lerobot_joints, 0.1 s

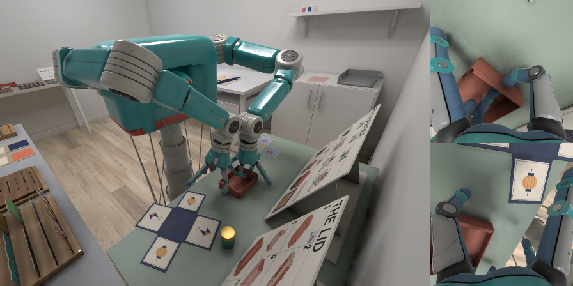R joints 99 13 -112 92 101 -65 -78, 357 -44 48, -5 -25 -97, -98 19 1, 113, tips 0 -64 123, 96 0 109, 0 63 123, -98 0 107. L joints 79 33 -99 101 76 -63 7, 385 97 10, 1 -1 -100, -16 99 -1, 9, tips 0 11 107, 91 0 112, 0 -11 108, -91 0 113. Torso joints 460. Base. Camera 760 -350 508, -67 53 -52, 65 76 -5
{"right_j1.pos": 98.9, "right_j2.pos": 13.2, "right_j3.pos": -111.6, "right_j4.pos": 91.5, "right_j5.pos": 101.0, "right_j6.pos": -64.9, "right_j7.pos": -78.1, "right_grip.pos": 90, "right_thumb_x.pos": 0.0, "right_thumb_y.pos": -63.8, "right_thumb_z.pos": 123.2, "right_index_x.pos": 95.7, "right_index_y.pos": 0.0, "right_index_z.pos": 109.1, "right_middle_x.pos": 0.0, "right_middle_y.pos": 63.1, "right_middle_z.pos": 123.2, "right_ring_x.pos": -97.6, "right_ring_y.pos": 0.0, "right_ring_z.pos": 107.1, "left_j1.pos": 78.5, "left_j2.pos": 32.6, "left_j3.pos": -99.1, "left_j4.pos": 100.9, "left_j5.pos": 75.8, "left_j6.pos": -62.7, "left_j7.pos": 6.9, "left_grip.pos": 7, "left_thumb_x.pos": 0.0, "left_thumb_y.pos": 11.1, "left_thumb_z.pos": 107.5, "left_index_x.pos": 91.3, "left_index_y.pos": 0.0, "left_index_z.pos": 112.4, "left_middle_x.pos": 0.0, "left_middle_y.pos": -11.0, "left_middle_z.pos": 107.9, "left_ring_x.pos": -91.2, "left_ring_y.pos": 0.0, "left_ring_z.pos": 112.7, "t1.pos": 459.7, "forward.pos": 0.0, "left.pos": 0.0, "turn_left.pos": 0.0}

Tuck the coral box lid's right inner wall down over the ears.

{"right_j1.pos": 98.5, "right_j2.pos": 15.0, "right_j3.pos": -109.9, "right_j4.pos": 92.5, "right_j5.pos": 99.2, "right_j6.pos": -63.1, "right_j7.pos": -84.1, "right_grip.pos": 90, "right_thumb_x.pos": 0.0, "right_thumb_y.pos": -63.5, "right_thumb_z.pos": 123.1, "right_index_x.pos": 96.7, "right_index_y.pos": 0.0, "right_index_z.pos": 108.5, "right_middle_x.pos": 0.0, "right_middle_y.pos": 63.4, "right_middle_z.pos": 123.0, "right_ring_x.pos": -96.6, "right_ring_y.pos": 0.0, "right_ring_z.pos": 108.2, "left_j1.pos": 77.9, "left_j2.pos": 32.7, "left_j3.pos": -99.5, "left_j4.pos": 100.6, "left_j5.pos": 75.5, "left_j6.pos": -62.3, "left_j7.pos": 6.6, "left_grip.pos": 0, "left_thumb_x.pos": 0.0, "left_thumb_y.pos": 8.3, "left_thumb_z.pos": 106.9, "left_index_x.pos": 86.3, "left_index_y.pos": 0.0, "left_index_z.pos": 116.4, "left_middle_x.pos": 0.0, "left_middle_y.pos": -4.0, "left_middle_z.pos": 104.9, "left_ring_x.pos": -86.2, "left_ring_y.pos": 0.0, "left_ring_z.pos": 116.7, "t1.pos": 459.7, "forward.pos": 0.0, "left.pos": 0.0, "turn_left.pos": 0.0}
